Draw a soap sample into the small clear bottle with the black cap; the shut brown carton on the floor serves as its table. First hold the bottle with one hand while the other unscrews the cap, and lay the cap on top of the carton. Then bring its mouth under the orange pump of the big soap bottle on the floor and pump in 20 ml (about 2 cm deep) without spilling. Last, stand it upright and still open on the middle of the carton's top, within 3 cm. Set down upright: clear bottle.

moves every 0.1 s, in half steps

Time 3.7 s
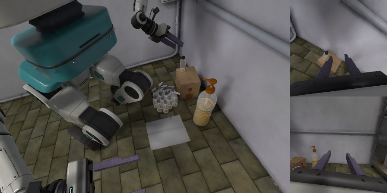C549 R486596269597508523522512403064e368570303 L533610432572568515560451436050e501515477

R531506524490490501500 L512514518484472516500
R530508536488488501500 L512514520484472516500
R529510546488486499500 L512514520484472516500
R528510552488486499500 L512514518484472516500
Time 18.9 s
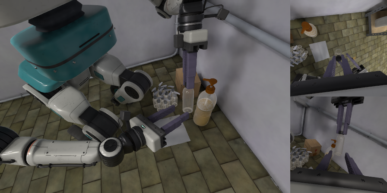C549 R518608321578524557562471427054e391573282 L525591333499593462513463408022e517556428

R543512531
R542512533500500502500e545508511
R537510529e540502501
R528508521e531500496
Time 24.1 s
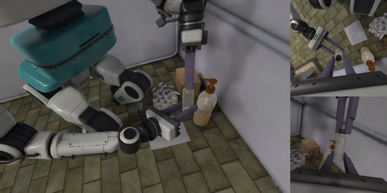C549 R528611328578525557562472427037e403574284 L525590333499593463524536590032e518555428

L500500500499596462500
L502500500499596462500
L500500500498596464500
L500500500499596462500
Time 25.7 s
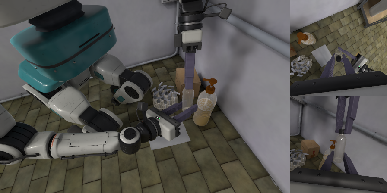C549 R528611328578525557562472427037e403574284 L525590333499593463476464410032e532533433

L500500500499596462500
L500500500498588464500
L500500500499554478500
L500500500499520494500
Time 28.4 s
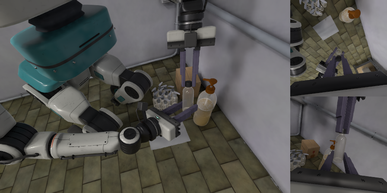C549 R528611328578525557562472427037e403574284 L525590334498593463600498491022e527543432

L500500500501404538500
L502498498501404538500
L502500500501404538500
L500500500500404538500
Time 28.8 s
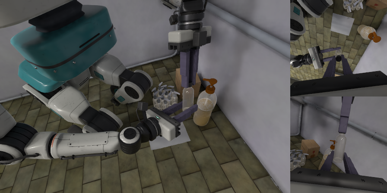C549 R528611328578525557562472427037e403575284 L525590334498593463577525559022e523548431

L500498500500404538500
L502498500501406538500
L502500498501406538500
L502500500501404538500
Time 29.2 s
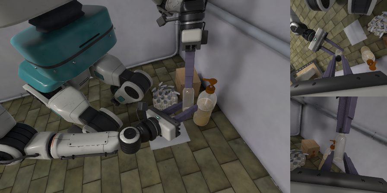C549 R529611328578525557562472427037e403575284 L525590334498593463509537592022e518554428

L500498500502404536500
L500498500502404536500
L502498500501404538500
L502496502501404538500
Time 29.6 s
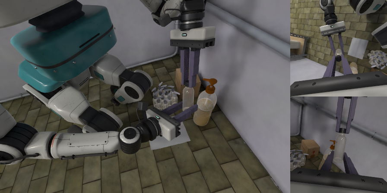C549 R529611328578525557562472427037e403575284 L525589334498593463436527572022e512561424

L502496502502404536500
L500496502502404536500
L500496502500412536500
L500498500501446522500
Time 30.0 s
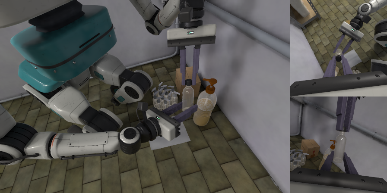C549 R528611328578525557562472427037e403575284 L525589334498592462401504515022e503568417

L500500500501480506500
hold
hold
L500494502500502500500
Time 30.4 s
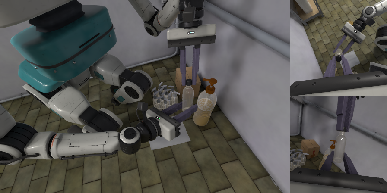C549 R528611328578525557562472427037e403575284 L525589334499593462401503511022e502569416

L501490508
L501492522502506500500
L501500538504512498500
L507516561506516497500e501488559
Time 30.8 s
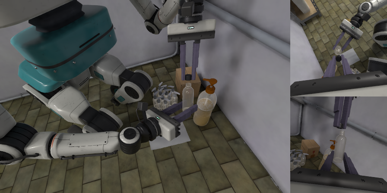C549 R528611328578525557562472427037e403575284 L526588341498593464402504518022e503568420

L509532578506522497500
L510544588509528495500
L509552594511530493500
L511556596511530493500
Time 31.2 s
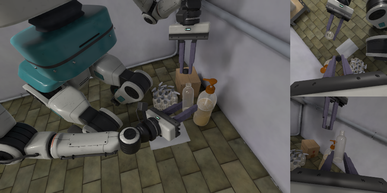C549 R528611328578525557562472427037e403574284 L528596358495595470407506535022e500564438

L513556596511530495500
L513558592511528495500
L514564588511528493500
L517570581509528493500
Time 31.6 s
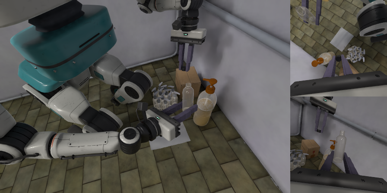C549 R528611328578525557562472427037e403574284 L531612380494598480419507558022e495556455

L521576575509528493500
L522582571511528493500
L522584569511526493500
L522584567509526493500
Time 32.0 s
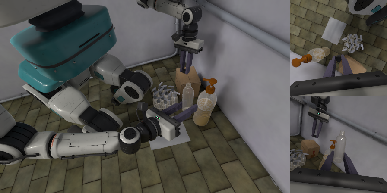C549 R528611328578525557562472427037e403574284 L535627394494599487431505572022e493552461

L522584567509526493500
L522584567509526493500
L522584567509528493500
L523582563509526495500
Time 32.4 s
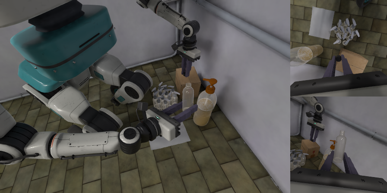C549 R528611328578525557562472427037e403574284 L541649411497600495450502587022e492552461

L521580557509524495500
L517574546507518495500
L512566534505514495500
L506554517
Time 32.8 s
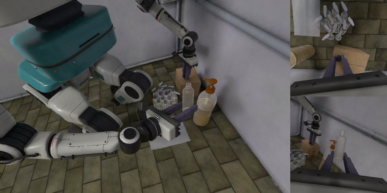C549 R528611328578525557562472427037e403574284 L544664420499600500462500592022e493556457

L503542506502502498500
L502528502
L500516500500500500524
L498508500
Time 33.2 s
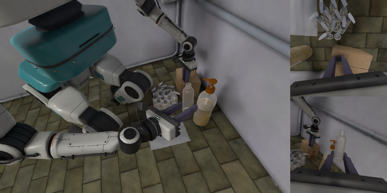C549 R528611328578525557562472427037e403574284 L544670420499600500462500592022e493559453

L500502500
hold
hold
hold
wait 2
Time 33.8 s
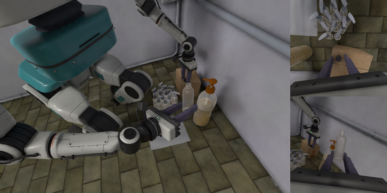C549 R528611328578525557562472427037e403574284 L544670420499600500462500592046e493559453

L500490500
L500478498500502498520
L501464494498504496500
L497454490495506493500
